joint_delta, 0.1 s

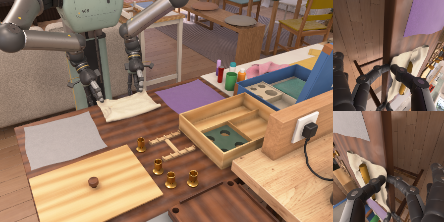R joints 80 35 -121 141 -69 -75 9, 390 -131 811, 64 15 -75, -77 5 -64, 0, tips 0 -15 144, 23 88 140, 0 2 146, -23 89 140. L joints 94 8 -133 136 -69 -66 32, 402 62 811, 62 -21 -76, 77 -4 64, 0, tips 0 13 144, 23 -92 137, 0 -4 146, -23 -92 138. Torso joints 697. Base. Camera 1503 -515 1505, -70 46 -55, 55 83 0

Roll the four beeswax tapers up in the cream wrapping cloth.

R509494490500506502505500t500504498i500502499m500493497r500502498 L500501499499505499495500t500497498i500500500m500507496r500500500 B500500500
